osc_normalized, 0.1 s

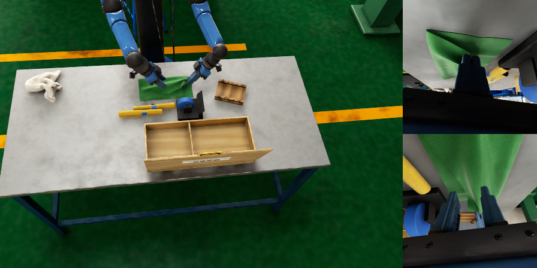R 497 9 933, -2 55 -84, -100 -4 0, 35. L 484 151 908, 11 -62 -78, 99 0 14, 2. Base. Camera 1534 -88 2312, -46 15 -88, 18 98 8

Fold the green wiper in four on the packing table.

[-0.028, 0.073, -0.002, 0.025, 0.012, -0.018, 0.26, 0.000, 0.000, 0.000, 0.000, 0.000, 0.000, 1.00, 0.000, 0.000, 0.000]
